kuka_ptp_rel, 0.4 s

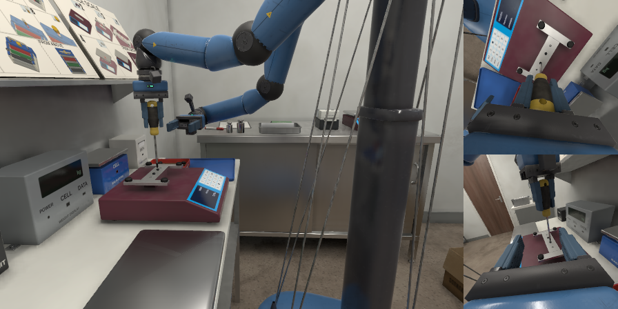R joints 38 8 67 83 -103 74, 473 -253 211, 41 91 -6, 91 -41 0, 70. L joints -37 41 60 0 -101 -49, 549 -136 244, 0 0 -100, 100 8 0, 31. Torso joints 831. Base. Camera 463 740 363, -16 -96 -25, -99 17 -1

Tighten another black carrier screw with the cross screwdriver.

R: PTP_REL {A1 -0.03, A2 0.21, A3 -0.40, A4 -0.03, A5 0.05, A6 -0.13}
L: PTP_REL {A1 0.22, A2 0.33, A3 -0.73, A4 0.00, A5 0.38, A6 51.08}
L: GRIP(0.0)
